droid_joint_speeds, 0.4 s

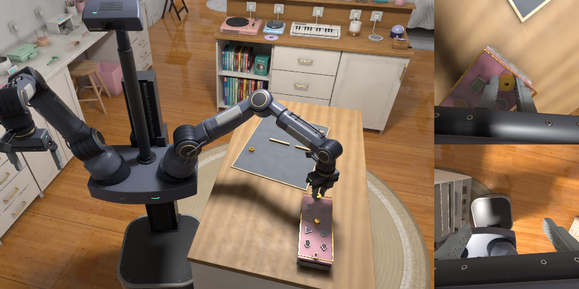R joints -12 10 14 67 -22 110 20, 397 -202 1284, 0 0 -100, 0 -100 0, 110. L joints -83 -42 -117 63 -51 80 159, 254 710 962, 0 0 -100, -37 93 0, 24. Torso joints 532. Base. Camera 1144 317 1983, -76 1 -65, 2 100 -1

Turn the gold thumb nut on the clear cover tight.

[0.00, 0.00, 0.00, 0.00, 0.00, 0.00, 0.00, 0.00, 0.00, 0.00, 0.00, 0.00, 0.00, 0.00, 0.03, 1.00, 0.000, 0.000, 0.000, 0.000]
